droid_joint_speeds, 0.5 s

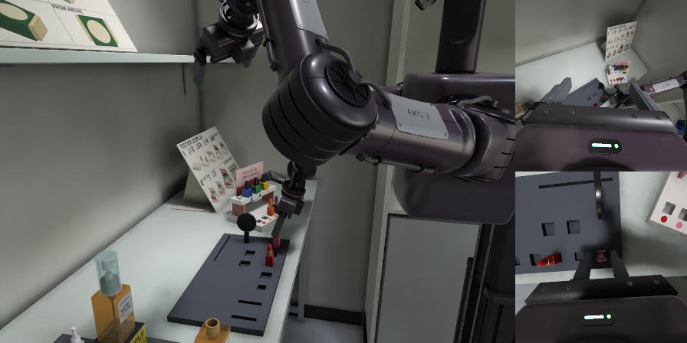R joints 96 50 -120 122 -58 -28 -25, 437 -186 72, 34 0 -94, 1 -100 0, 35. L joints 104 45 -50 102 -83 14 -55, 509 68 544, 43 -65 -62, -63 -71 31, 110. Torso joints 767. Base. Camera 265 804 559, 22 -93 -29, -97 -23 0

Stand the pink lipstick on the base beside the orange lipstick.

[-0.14, -0.04, -0.05, -0.11, 0.17, -0.09, -0.11, 0.68, 0.00, 0.00, 0.00, 0.00, 0.00, 0.00, 0.00, 0.00, 0.000, 0.000, 0.000, 0.000]
